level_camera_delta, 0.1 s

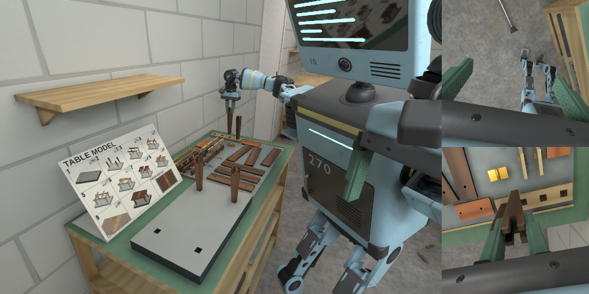R 62 402 1360, 0 100 1, -89 0 46, 26. L 201 181 195, 0 100 0, -40 0 92, 110. Base. Camera 621, 1 43 90, 100 -1 0

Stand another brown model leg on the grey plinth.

R494499446499500500490 L500500500500500500500 B500500500
